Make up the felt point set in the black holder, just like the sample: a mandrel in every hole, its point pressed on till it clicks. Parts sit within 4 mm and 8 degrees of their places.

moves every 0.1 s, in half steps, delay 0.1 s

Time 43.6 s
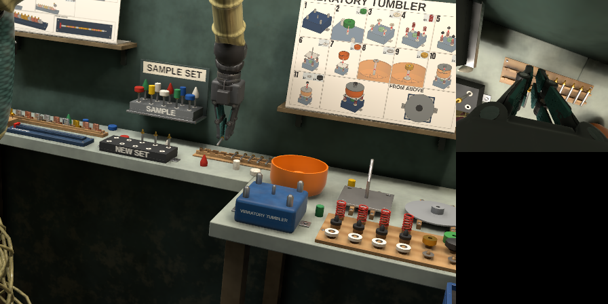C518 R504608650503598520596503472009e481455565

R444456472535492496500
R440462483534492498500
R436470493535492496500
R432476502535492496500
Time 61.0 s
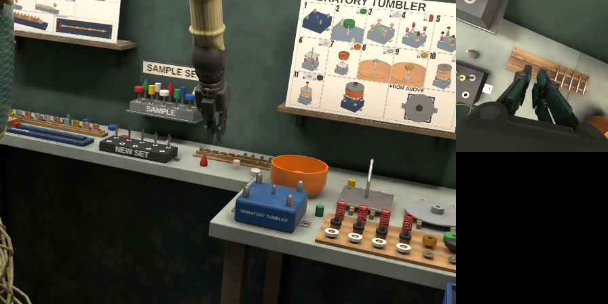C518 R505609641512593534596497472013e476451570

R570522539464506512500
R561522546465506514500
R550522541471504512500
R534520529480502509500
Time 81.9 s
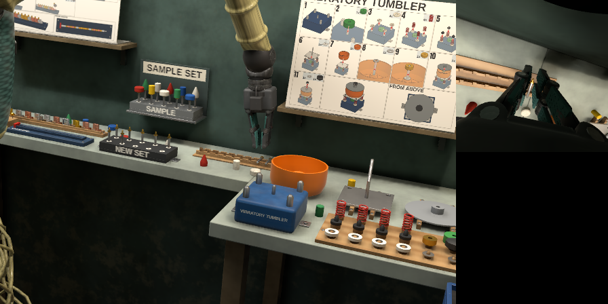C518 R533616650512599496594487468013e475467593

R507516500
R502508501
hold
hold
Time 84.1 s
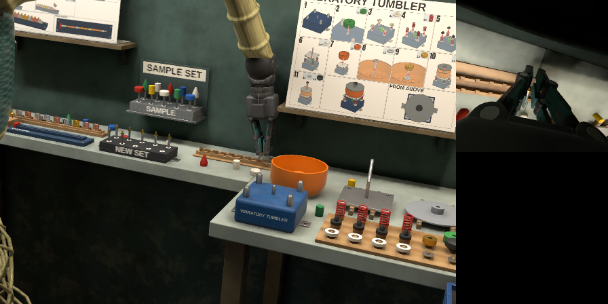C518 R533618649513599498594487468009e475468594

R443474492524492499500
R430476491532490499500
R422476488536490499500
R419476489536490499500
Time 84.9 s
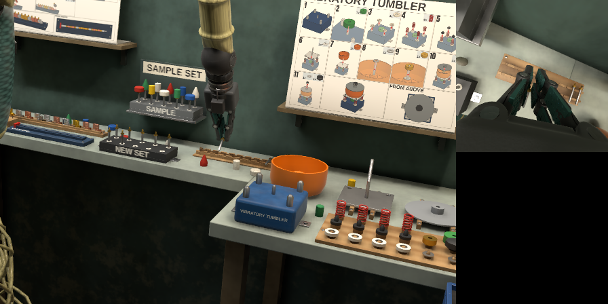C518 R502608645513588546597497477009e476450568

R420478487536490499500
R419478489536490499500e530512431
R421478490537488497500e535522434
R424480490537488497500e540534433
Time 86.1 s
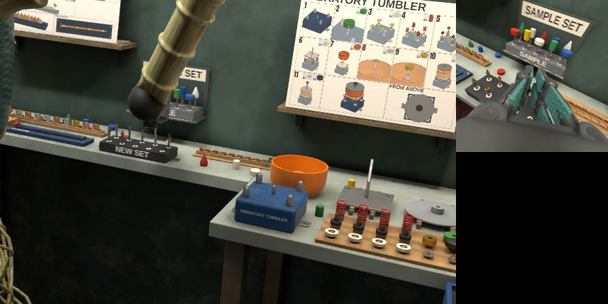C518 R458599638499527596600502500009e500481534

R453506492536490499500e534606476
R458506492532490499500e525596483
R467508496525492497500
R476512497517494499500
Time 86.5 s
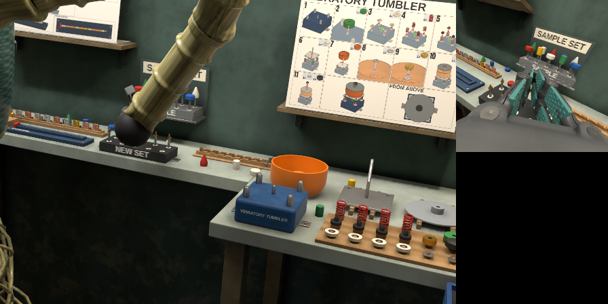C518 R449599636493505600600500507009e506500531

R487516499510496499500
R494518498
R498512499
hold
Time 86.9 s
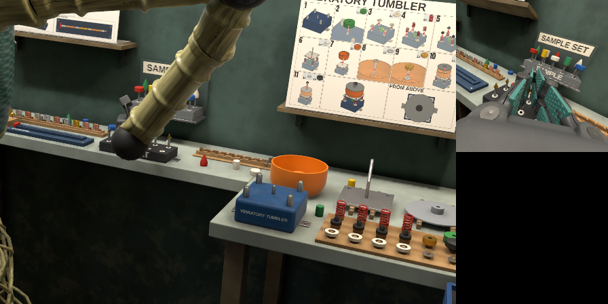C518 R447602636491500600600500509009e507506532

hold
R499500502
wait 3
R498502499
R498506499
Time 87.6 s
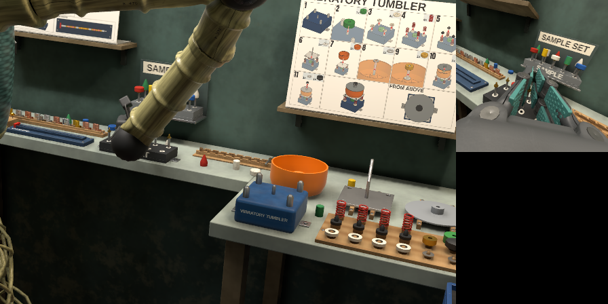C518 R447603636491500600600500509009e507506532

R500510500
R499510502
R499510502
R500510500
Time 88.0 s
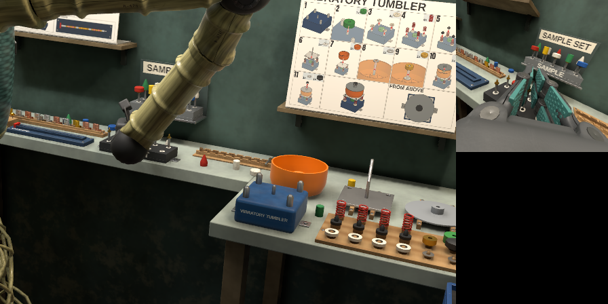C518 R447605636491500600600500509009e507509533

R500510500
R500508500
R500510500
R500510500
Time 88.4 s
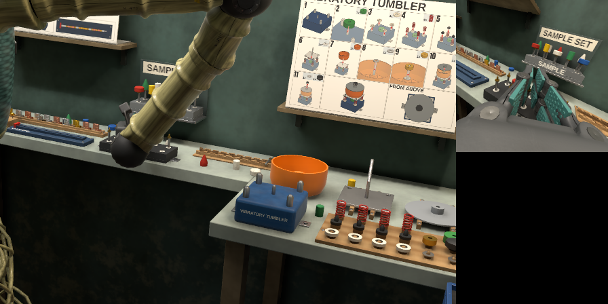C518 R447607636491500600600500509009e508510533

R500510500
R499510502
R499510502
R500508500
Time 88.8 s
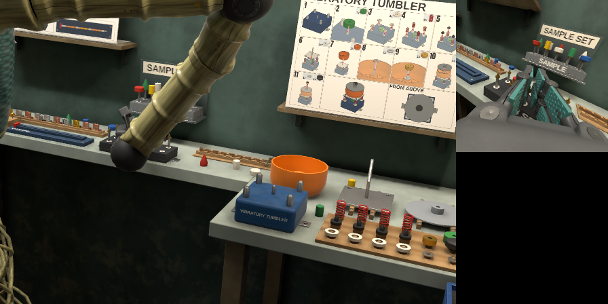C518 R447609636491500600600500509009e508513534

R498508499
hold
hold
hold
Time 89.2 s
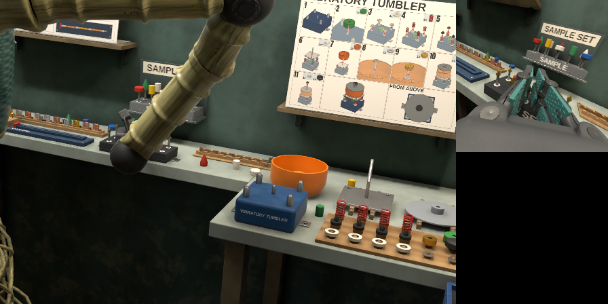C518 R447610636491500600600500509009e508514534

R500498500500500500510
R500500500500500500504
R501498498
R501492487
R506488475497502501500
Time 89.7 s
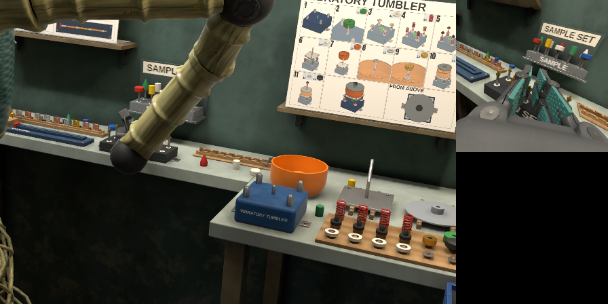C518 R447610636491500600600500509013e508513533

R515492476488504500500
R526498486479508499500
R535502494472510499500
R539504494467512500500
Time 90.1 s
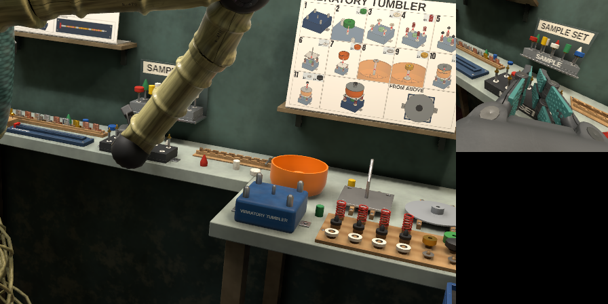C518 R451609631496511599600500504013e506502530

R543504492462512500500
R545504493462512500500
R547504497463514498500
R552506500463514498500
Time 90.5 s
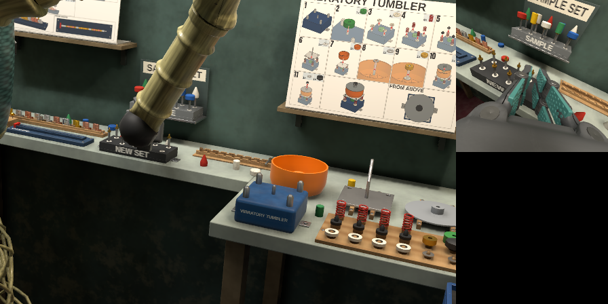C518 R461610630504536593600500495013e501483535

R559506504463512498500
R564504507463512498500
R568504512463514498500
R572506517462514500500
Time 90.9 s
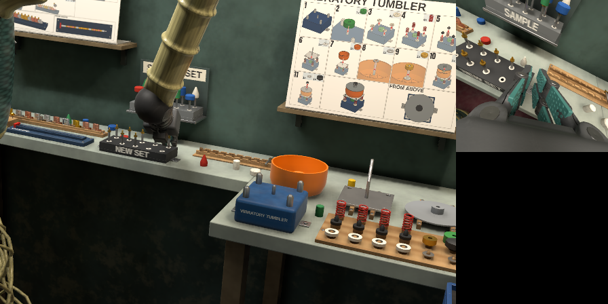C518 R474611630513559580599496487013e491464549

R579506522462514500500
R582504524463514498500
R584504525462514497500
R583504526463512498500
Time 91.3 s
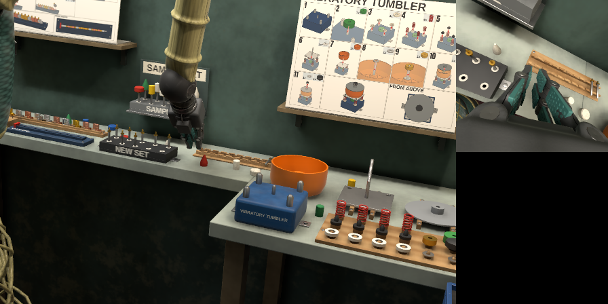C518 R491613635520578560597491479013e478452568

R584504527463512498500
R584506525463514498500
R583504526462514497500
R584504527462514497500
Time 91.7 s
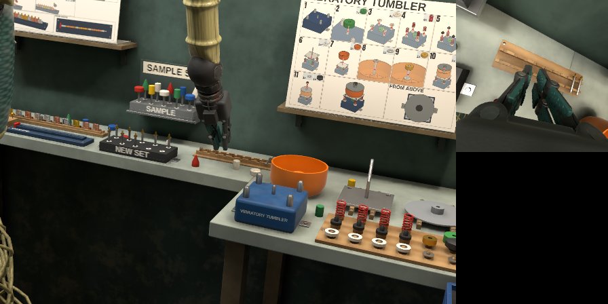C518 R509614640525590535595484473013e465450589

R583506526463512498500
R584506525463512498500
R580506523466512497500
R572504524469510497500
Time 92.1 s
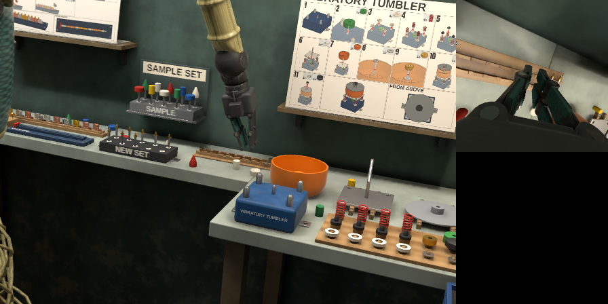C518 R527615645528596507592475470013e458459608

R553506517475508498500
R537510512482506498500
R523516505e505530518
R512518500497500498500e513520501
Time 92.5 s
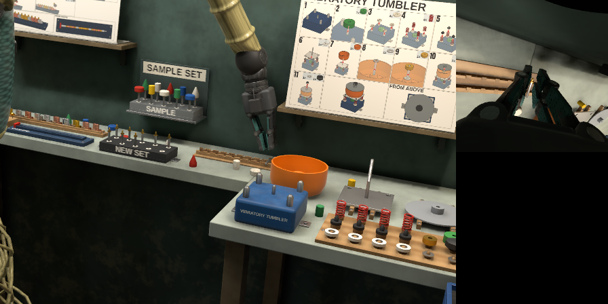C518 R537616648528595491590470469013e457468616

Re508510498
hold
hold
hold
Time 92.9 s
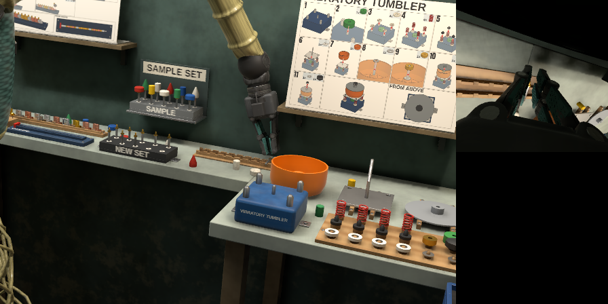C518 R538618648529595490590469469013e458469615

hold
hold
R502510501
R504520500
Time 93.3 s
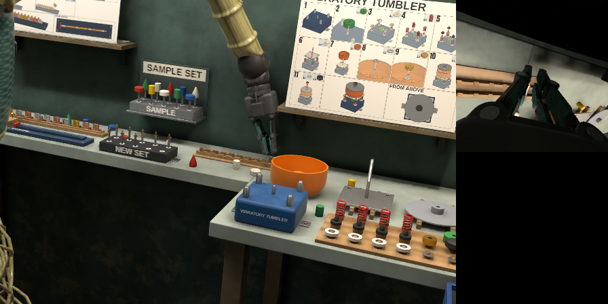C518 R538618648529595490590469469013e458470616

R506522499
R506516499
R503510499
hold
